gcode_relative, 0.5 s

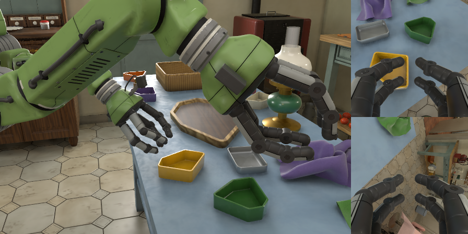R 556 -473 278, 70 -40 -59, 54 -26 80, 17, tips 18 -16 147, 18 17 147, -18 17 147, -18 -16 147. L 447 -99 104, 64 -41 -65, -54 -84 0, 16, tips 18 16 146, 18 -16 146, -18 -16 147, -18 16 147. Base. Camera 315 -772 444, 23 90 -38, 97 -25 -1

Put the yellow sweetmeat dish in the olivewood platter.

T1 G91 G1 X0.0 Y-0.3 Z-0.1 A0.0 B0.0 C0.0 S16.3
T2 G91 G1 X0.1 Y0.6 Z-6.7 A0.1 B0.2 C1.3 S16.8
